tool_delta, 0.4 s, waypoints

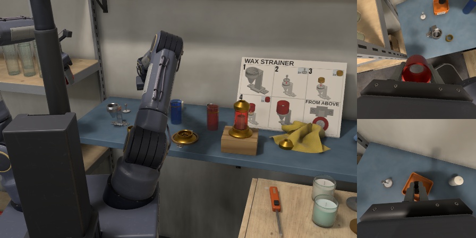R -146 591 1556, -4 83 56, 100 0 8, 10. L -441 415 1300, 8 91 42, 79 19 -58, 58. Base. Camera 681, -1 42 91, 100 3 0

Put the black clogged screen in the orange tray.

R480501535500500499490 L500500500500500500490 B500500500
